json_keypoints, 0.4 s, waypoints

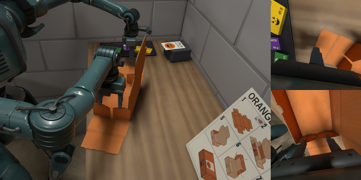R 399 80 83, 0 1 -100, 100 -6 0, 67. L 426 451 64, 4 -1 -100, 11 -99 1, 0. Base. Camera 552 -490 660, -8 75 -65, 99 14 4
{"right": {"points": [399.3, 79.1, 202.7, 356.1, 82.9, 82.8, 442.5, 77.6, 82.7]}, "left": {"points": [422.1, 452.3, 183.7, 427.6, 441.2, 64.0, 425.3, 461.0, 63.7]}, "base": [0.0, 0.0, 0.000]}

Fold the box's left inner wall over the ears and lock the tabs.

{"right": {"points": [397.6, 78.6, 193.2, 353.5, 81.7, 73.4, 440.5, 76.3, 73.0]}, "left": {"points": [432.1, 470.4, 132.4, 432.8, 460.4, 12.4, 430.1, 480.2, 12.4]}, "base": [-0.1, 0.0, 0.000]}
